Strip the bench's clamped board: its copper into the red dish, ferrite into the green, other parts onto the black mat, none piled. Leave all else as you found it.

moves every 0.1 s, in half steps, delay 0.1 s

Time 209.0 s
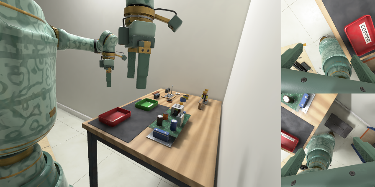C517 R493517335500600499525499403110e477472266 L456540427501600500525499403110e422493491

hold
B500502497
B499507489
R498498501 B499514477
B499521466
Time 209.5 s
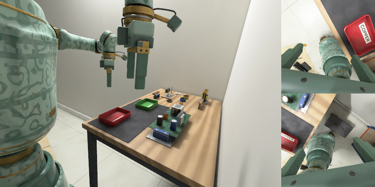C517 R492517334499600499523499403110e476472265 L457540426501600500523500403110e424493491

B499527456
L498498501 B498532446
B498538437
B499542432
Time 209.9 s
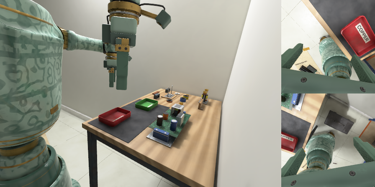C517 R484517330499600499509499400110e460472264 L462540426500600499509499400110e437493495

B499545427
B499547423
B499548420
B499548421
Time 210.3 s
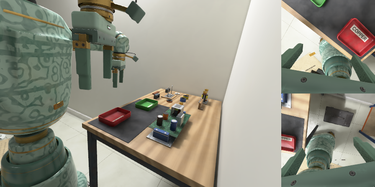C517 R470517327499600500486499401110e433472267 L470540425500600499487499401110e460492497

R500500500 L500500500 B499547422
B499546425
B499542431
B498538438
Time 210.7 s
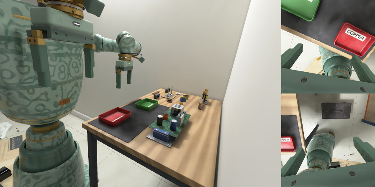C517 R456517326499600500464499407110e405472277 L478540422500600499464499407110e485493494

B498533445
B499528454
B499521465
B499515475
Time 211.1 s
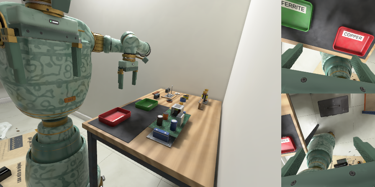C517 R446517327499600500450499413110e387472288 L483540419500600499450499413110e502493489

B499508487
hold
hold
hold
